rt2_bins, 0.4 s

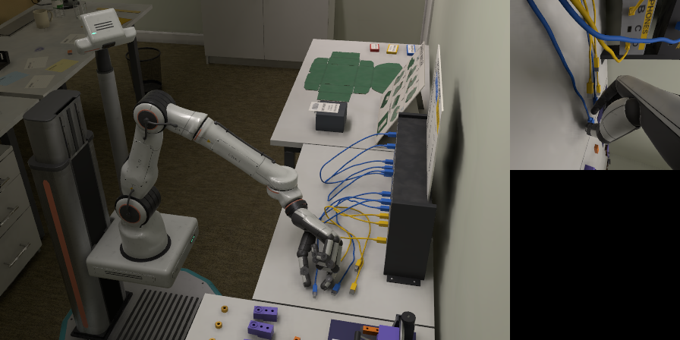R 667 -206 18, -1 -76 -65, 100 -2 1, 11, tips 21 43 177, 23 89 178, 6 62 106, -14 57 94, -30 56 84. Base. Camera 818 -1356 1144, -22 81 -55, 97 24 -3

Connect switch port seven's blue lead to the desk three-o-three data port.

0 128 128 129 128 128 128 251 128 134 128 133 118 127 127 128 128 128 128 128 128 128 128 128 128 128
